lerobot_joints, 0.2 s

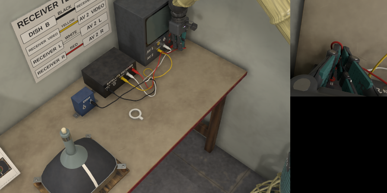R joints 137 11 -32 98 20 -44 -20, 671 -575 49, -5 2 -100, 44 90 0, 6. Torso joints 440. Base. Camera 465 620 1119, 20 -61 -77, -96 -27 -3
{"j1.pos": 136.9, "j2.pos": 10.6, "j3.pos": -31.9, "j4.pos": 98.4, "j5.pos": 20.0, "j6.pos": -44.2, "j7.pos": -19.9, "grip.pos": 5, "t1.pos": 440.4, "forward.pos": 0.0, "left.pos": 0.0, "turn_left.pos": 0.0}

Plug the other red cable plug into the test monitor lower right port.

{"j1.pos": 136.7, "j2.pos": 10.5, "j3.pos": -32.0, "j4.pos": 97.7, "j5.pos": 19.8, "j6.pos": -45.5, "j7.pos": -19.6, "grip.pos": 0, "t1.pos": 440.5, "forward.pos": 0.1, "left.pos": 0.0, "turn_left.pos": 0.0}
